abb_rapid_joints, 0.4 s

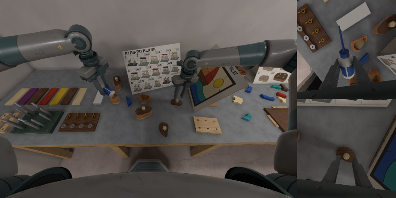R joints 101 40 -112 113 -88 73 61, 552 -200 73, 0 0 -100, 18 -98 0, 36. L joints 98 50 -89 122 -82 93 140, 506 238 179, 0 0 -100, 92 -38 0, 37. Torso joints 741. Base. Head 0 52. Camera 131 0 579, 62 0 -79, 0 -100 0
T_ROB_R: MoveAbsJ [101.2,40.4,-112.2,113.4,-88.1,73.0,60.8], vmax, fine, tool0;
T_ROB_R: g_MoveTo 36.0;
T_ROB_L: MoveAbsJ [97.6,50.0,-89.1,121.8,-82.3,93.4,139.8], vmax, fine, tool0;
T_ROB_L: g_MoveTo 36.7;
Set_torso [741.0];
Set_base [0.0,0.0,0.0];
Set_head [0.0,51.7];

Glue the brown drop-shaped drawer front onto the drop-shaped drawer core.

T_ROB_R: MoveAbsJ [97.5,39.5,-114.5,112.3,-92.2,69.6,61.8], vmax, fine, tool0;
T_ROB_L: MoveAbsJ [97.6,50.0,-89.1,121.9,-82.3,93.3,139.8], vmax, fine, tool0;
T_ROB_L: g_MoveTo 26.7;
